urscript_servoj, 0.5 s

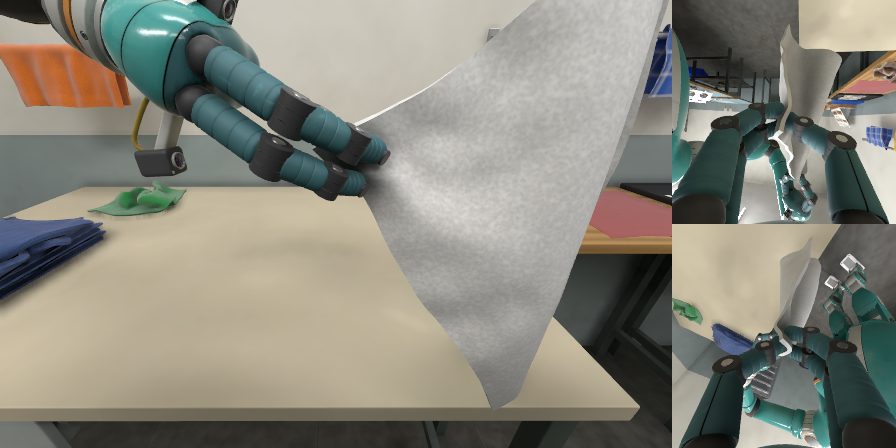R joints 73 66 -21 109 113 -102 -147, 393 -180 1174, 4 46 -89, -84 -47 -28, 0, tips 0 -5 142, 12 8 145, -12 7 144. L joints 78 63 -72 114 -44 38 31, 370 -13 1035, -15 -86 -49, 99 -17 -1, 0, tips 0 6 142, 12 -8 145, -12 -6 144. Torso joints 485. Base. Head 0 26. Camera 200 0 1073, 90 0 -44, 0 -100 0
servoj([1.2705, 1.1600, -0.3727, 1.9022, 1.9713, -1.7753, -2.5681]) # right
rq_move(255) # right
set_thumb([0.000, -0.005, 0.142]) # right
set_index([0.012, 0.008, 0.145]) # right
set_middle([-0.012, 0.007, 0.144]) # right
servoj([1.3678, 1.0940, -1.2580, 1.9921, -0.7755, 0.6578, 0.5459]) # left
rq_move(255) # left
set_thumb([0.000, 0.006, 0.142]) # left
set_index([0.012, -0.008, 0.145]) # left
set_middle([-0.012, -0.006, 0.144]) # left
set_torso([0.485])
set_base([0.000, 0.000, 0.0000])
set_head([-0.0012, 0.4513])

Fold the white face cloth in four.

servoj([1.0908, 1.3213, -0.2957, 1.9717, 2.0127, -1.7234, -2.5276]) # right
set_thumb([0.000, 0.014, 0.129]) # right
set_index([0.012, -0.009, 0.136]) # right
set_middle([-0.012, -0.009, 0.136]) # right
servoj([1.7000, 1.0610, -1.4877, 2.0868, -1.0227, 0.5703, 0.9742]) # left
set_thumb([0.000, -0.014, 0.130]) # left
set_index([0.012, 0.010, 0.136]) # left
set_middle([-0.012, 0.011, 0.135]) # left
